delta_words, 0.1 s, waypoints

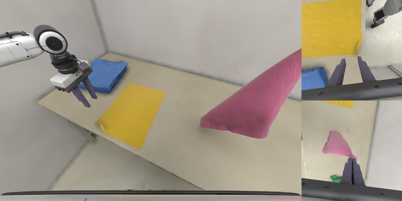R 337 75 211, 21 91 37, 43 -42 80, 3. L -273 385 323, 0 100 0, -30 0 -95, 40. Base. Head 0 50. Camera 1367, 0 77 64, 100 0 0

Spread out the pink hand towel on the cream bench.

R left 14 away 12 tipaway 1 ccw 1 open 3 L right 4 away 2 tipaway 0 B500500475 E499499
